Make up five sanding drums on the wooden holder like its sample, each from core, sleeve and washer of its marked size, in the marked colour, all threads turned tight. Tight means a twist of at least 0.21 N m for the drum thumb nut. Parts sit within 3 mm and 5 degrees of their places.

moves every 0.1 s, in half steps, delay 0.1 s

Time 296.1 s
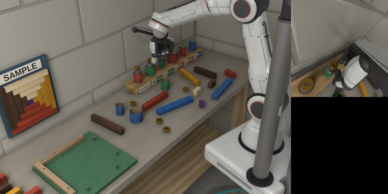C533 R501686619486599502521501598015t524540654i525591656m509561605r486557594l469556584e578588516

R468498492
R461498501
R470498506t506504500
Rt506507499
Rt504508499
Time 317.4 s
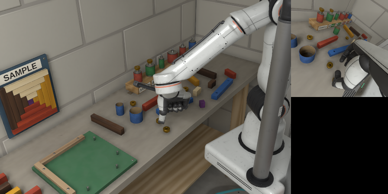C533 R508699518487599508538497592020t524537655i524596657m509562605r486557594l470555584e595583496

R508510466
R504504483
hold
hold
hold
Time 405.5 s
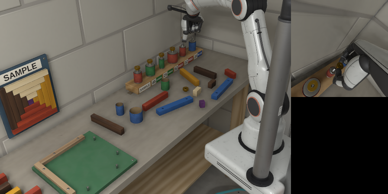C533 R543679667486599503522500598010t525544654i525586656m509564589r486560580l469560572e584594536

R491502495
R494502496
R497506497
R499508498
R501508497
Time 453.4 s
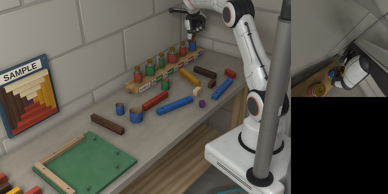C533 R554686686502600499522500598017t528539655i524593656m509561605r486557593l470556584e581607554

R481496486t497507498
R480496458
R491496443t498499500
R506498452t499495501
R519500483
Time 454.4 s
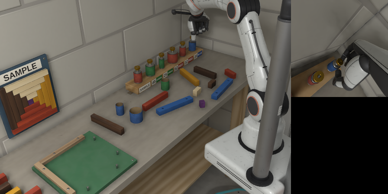C533 R558686678502600499522500598018t524541654i523598658m509561605r486557593l470556584e583601548

R522500510i501492497
R521500539
R510500554i499500500
R497498545i499502501
R484498513i499503501
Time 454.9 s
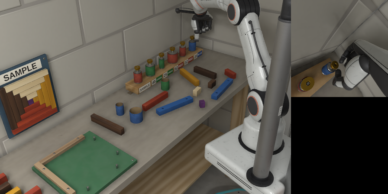C533 R562686685502600498522501598014t524541654i525590656m509561605r486557593l470556584e584604552

R473496492
R460496493t504501500i500501500
R459496506t506502500
R467498520t507506499
R477498516t506509498
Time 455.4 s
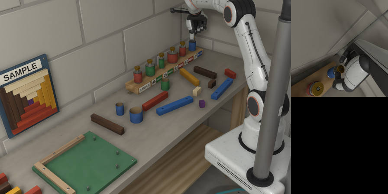C533 R554686686502600499522501598022t523534656i524593656m509561605r486557593l470556584e581607554

R479498487t503509498
R480496458t501506498
R491494443t498500500
R506496452t497498501
R518498481t497497501
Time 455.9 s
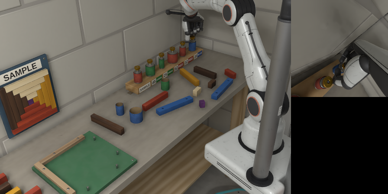C533 R550686679502600500522500598013t526543654i524593657m509561605r486557593l470556584e580604550

R530502505
R544502501
R547500487i499496499
R534502473i499493498
R522502480i500491498
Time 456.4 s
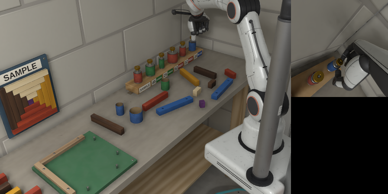C533 R558686678502600499522500598018t524541655i523598658m509561605r486557593l470556584e583601548

R522500510i501492498
R521498539
R512500554i500500499
R496498543i499502500
R484498513i499503501
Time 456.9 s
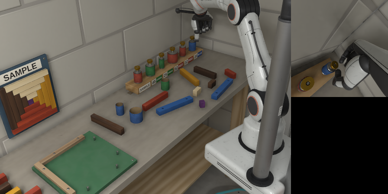C533 R562687685502600498522501598014t524541655i525590656m509561605r486557593l470556584e584604552

R473496492
R461496495t504501500
R459498506t505502499
R469498519t507506499
R478498516t506509498
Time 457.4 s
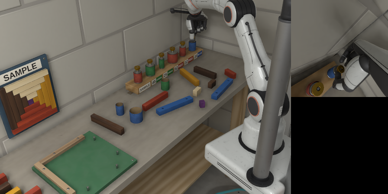C533 R554687686502600499522501598022t523534656i524593657m509561605r486557593l470556584e581607554

R478498488t503510498
R480496458t501507498
R491494443t498501500
R506496452t497497501
R517498484
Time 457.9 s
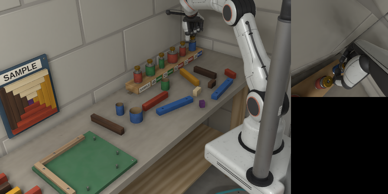C533 R550686679502600500522500598013t526544654i524594657m509561605r486557593l470556584e580604550

R523502503i500497499
R521502504
Ri500497499
R509500496i500495499
Ri500494498
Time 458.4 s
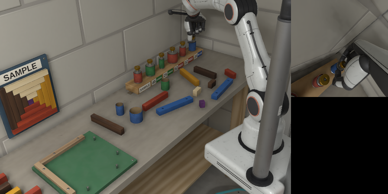C533 R553686679502600499521500598018t524540655i524597657m509561605r486557593l470556584e581603549

Ri500493498
R514502492i501492498
R530500488i501492497
R535500479i501491497
R526502469i501489496
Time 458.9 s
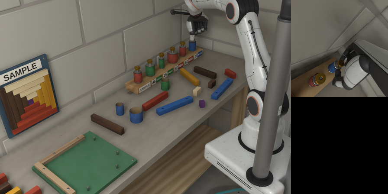C533 R557686679502600499522500598018t524540655i524597658m509561605r486557593l470556584e582602549

R519500483i501489496
R522500517i501491497
R519500544
R508500555i499502501
R492498538i499505502
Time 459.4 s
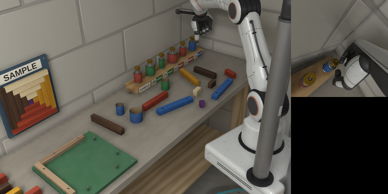C533 R562687682502600499522501598012t524541655i525587654m509561605r486557593l470556584e585602550

R481498506i499506502
R470496491
R462498497t504502499
R461498510t506503499
R470498521t507507498
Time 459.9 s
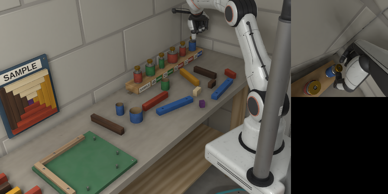C533 R556687685502600499522501598022t520534656i524593656m509561605r486557593l470556584e582606554

R477496512t506510497
R477498481t503509497
R483496453t501506498
R495496441t498499500
R509496459t497497501
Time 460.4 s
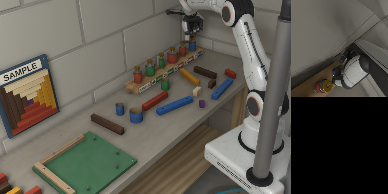C533 R550687681502600500522500598012t527544653i524593656m509561605r486557593l470556584e579606552

R520500490
R532502504
R545500499i499496499
R546500485
R535500470i500492498
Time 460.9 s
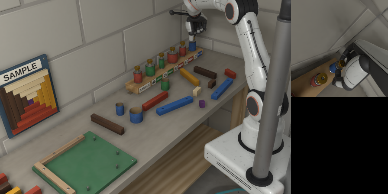C533 R556686679502600499521500598019t525540654i524599658m509561605r486557593l470556584e582602549

R525500481i501490497
R522498517i501491497
R519500546i500497499
R508502555i500502501
R494498537
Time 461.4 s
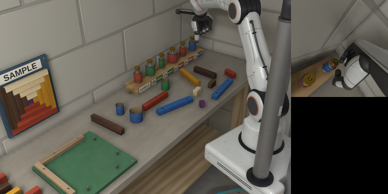C533 R562687682502600499522501598014t525541654i525590655m509561605r486557593l470556584e585602550

R480496504
R470496491t501502500
R460498497t503502500
R462498512t505503500
R466496523t509505499
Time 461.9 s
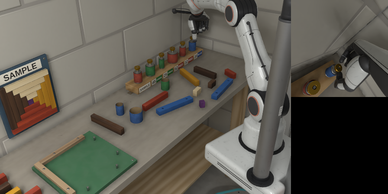C533 R557687685502600499522501598020t516535655i525592656m509561605r486557593l470556584e582606554

R465498510t513509498
R457500485t516513497
R464498476503496501500t518516495
R500498480501484502500t504505498
R525496487500472504500t498498501
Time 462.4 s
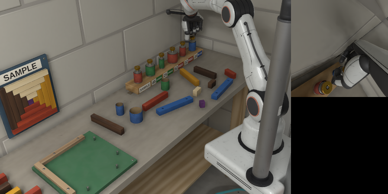C533 R550687683501600500518500598011t529545653i525592656m509561605r486557593l470556584e580606553

R533494491499462509500t495495502
R529494492498458512500
R523496497498456512500
R509496501500456511500
R503498501498454512500
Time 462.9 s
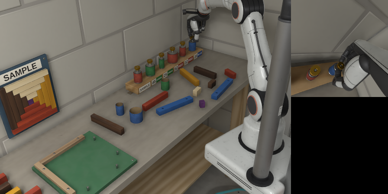C533 R556687682495600498480501598015t524540655i525592656m509561605r486557593l470556584e588603551

R502496499496452512500
R502496499496456512500
R502496499498466510500
R502498499499480507500
R501498497500492504500
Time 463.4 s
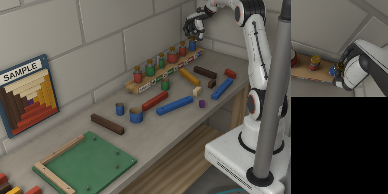C533 R555687682490599492444500583015t524540655i525592656m509561605r486557593l470556584e593609559

R501496497499498503500
hold
hold
R502500499t500507500i500495500
hold
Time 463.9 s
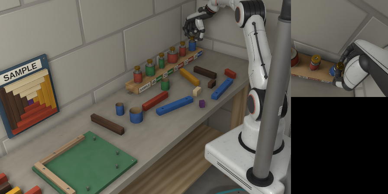C533 R555686682488599492443500582015t524540655i525592656m509561605r486557593l470556584e594611561

R500500500i500495500
Rt500502498i500497498
R499500498t501511494i502489494m500501497r500501497l500500497
Rt502520490i504481490m500500495r500500496l501500496
Rt502522490i504480490r500500496l501501496
Rt502522490i504479490m500500495r500500496l501501496
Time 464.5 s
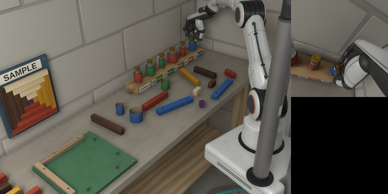C533 R556687682488599492443500582008t525545654i525587655m509562602r486558591l470556582e594611561

R499496498500502500500m500500496r500500496l501501496
R499496498500510500500t502522490m500500496r499501496
R500496496500520500500m500500496r499501496l500501497
R500496496500526500500
R501496497501528497500m500500496r500501496l500501497
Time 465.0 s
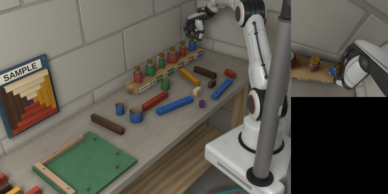C533 R556687682487599493450500587007t524546654i526586656m509562595r486558585l470557577e593609559

R501496497501526497500t504522490m500501496l500501497
R501496497500526500500
R501496497500528500500t506522490m500502498r500502498l500501498
R501496497501528497500
R501496497501528497500
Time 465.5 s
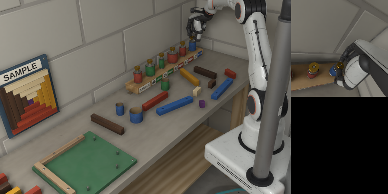C533 R556687682485599496474500597007t521546654i526586656m509563590r486559581l469559573e591604553

R501498497499528498500
R501498497499528498500
R501498497501526497500
R501498497501520497500t510522490m500500499r499501499
R501498497500514500500
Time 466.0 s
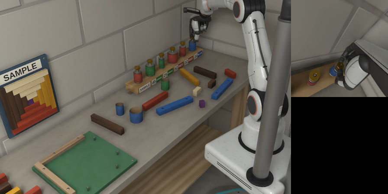C533 R556687682486599500499500600007t519546653i526586656m509564590r486560580l469559572e589601550

R501498497500512500500
R501498497499512498500
R501498497499510498500
R501498497500510500500t512522490
R501498497500512500500
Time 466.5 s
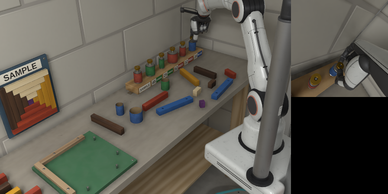C533 R556687682486599501509500600007t519547653i526586656m509564589r485561579l469559572e588601549

R501498497500512500500
R499498498500512500500
R499498498499512498500
R501498497500496500500
hold
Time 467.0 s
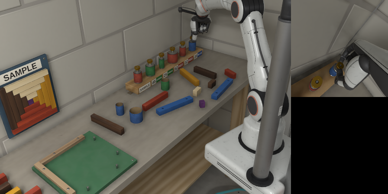C533 R556687682486599503518500598007t520546654i526586656m509564589r485561579l469559572e587601549

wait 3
Rt507514494i501488494
Rt501502499i500498499
Rt500499500i500501500
Rt500499500
Rt501498500i500501500
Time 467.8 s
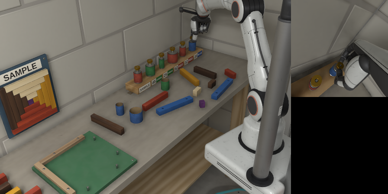C533 R556687682486599502514500599010t520545654i526587656m509564589r485561579l469559572e587601549

Rt501498500i500502500
Rt501496500i500503499
hold
Rt500499500i500502500m500500501r500500501l500500501
Rt501500501i499501501m500499507r501499502l499499502
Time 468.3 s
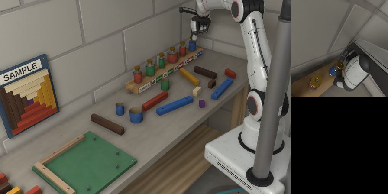C533 R556687682486599502515500599015t521541654i526591655m509564589r485561579l469559572e587601548

Rt502500501m500497510r501497509l500497507
Ri499501501m500498511r501498506l502496507
Rt502500500i499501500m500500508r499499504l502498507
Rm500501506r499498505l501501504
Rl500501504
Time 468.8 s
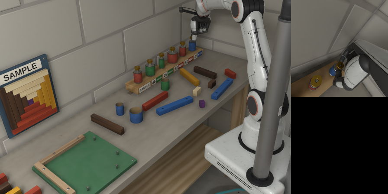C533 R556687682486599502515500599015t523540655i525593657m509561601r486558587l469555580e587601548

R501490497t500496500i499504500m500500502r500498504
R501474497t500492500i499508500m500500501r500500503
R503460492500498500500i499507500r500501502l501499501
R507452475501490497500r500501502l501499501
R513450458500482496500
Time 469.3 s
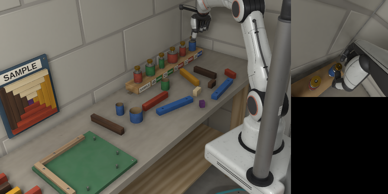C533 R556682681486599502514500599026t524534655i523600656m509562605r486556593l469556584e588600547

R517450443500476494500
R522452432499470492500
R522452428498464490500
R522454428498462490500
R521458431499466492500
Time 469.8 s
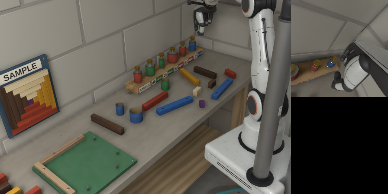C533 R561669666493600501489499599028t524533655i523601656m509562605r486557594l470555585e592591532

R522462434500470494500
R518466440500478496500
R515472453498484496500
R511480465497488497500
R509486475
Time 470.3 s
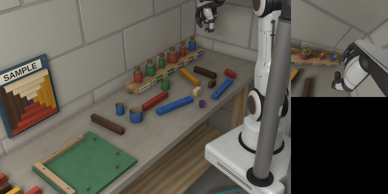C533 R566659650499600502465498594028t524533655i523601656m509562605r486557594l470555585e596585518

hold
hold
hold
hold
hold
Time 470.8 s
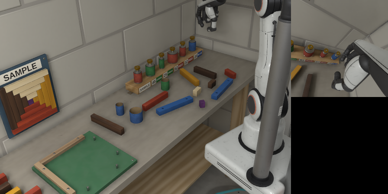C533 R567658647499600500463500593028t524533655i523601656m509562605r486557594l470555585e597585515

hold
hold
R501498497
hold
hold
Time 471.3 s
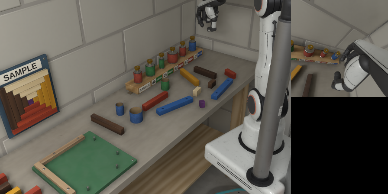C533 R567658647499600500463500593028t524533655i523601656m509562605r486557594l470555585e597585516

hold
hold
hold
hold
hold
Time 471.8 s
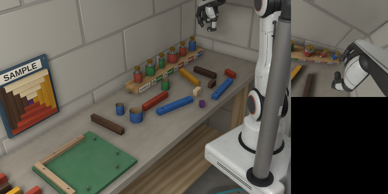C533 R567658647499600500463500593028t524533655i523601656m509562605r486557594l470555585e597585516

done
